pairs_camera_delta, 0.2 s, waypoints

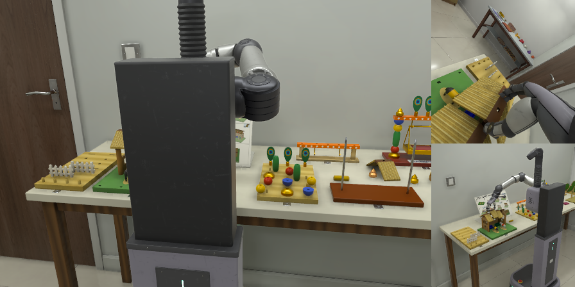R -270 -68 1247, 3 95 32, -98 -4 19, 52, tips 13 6 105, 20 70 105, 5 70 105, -9 35 49. Base. Camera 1296, -3 -95 -32

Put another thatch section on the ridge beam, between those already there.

position x=+1 y=+1 z=+0 grip=-15 thumb thumb_x=+0 thumb_y=+7 thumb_z=+0 index index_x=+0 index_y=-3 index_z=+0 middle middle_x=+0 middle_y=-4 middle_z=-1 ring ring_x=+0 ring_y=+0 ring_z=+0 | base forward=+0 left=+0 turn_left=+0.0
